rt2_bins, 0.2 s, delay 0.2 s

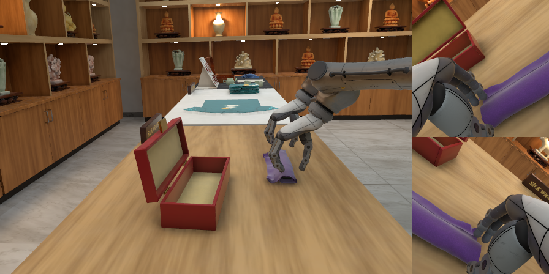R 718 -58 850, 0 0 -100, 100 -3 0, 38, tips 14 24 134, 25 78 136, 7 78 135, -11 78 131. L 723 159 849, 0 0 -100, -100 3 0, 38, tips 14 -23 134, 25 -78 135, 6 -78 136, -11 -78 131. Base. Camera 868 1069 1165, 9 -96 -25, -100 -8 -3

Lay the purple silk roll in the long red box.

0 128 128 121 128 128 128 161 128 128 128 128 128 128 128 128 128 128 128 128 129 128 120 128 128 128 161 128 128 128 128 128 128 128 128 128 128 128 128 128 128 128
